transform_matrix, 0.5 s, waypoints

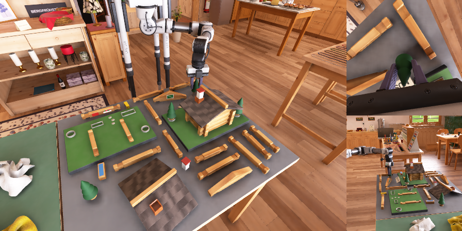R 679 141 853, 0 0 -100, 24 97 0, 34. Base. Camera 1400 -266 1372, -69 26 -67, 35 94 0
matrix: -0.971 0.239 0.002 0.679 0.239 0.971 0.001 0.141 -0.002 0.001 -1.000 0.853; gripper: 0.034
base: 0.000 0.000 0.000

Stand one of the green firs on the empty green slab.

matrix: -0.971 0.239 0.003 0.689 0.239 0.971 0.001 0.097 -0.002 0.002 -1.000 0.910; gripper: 0.024
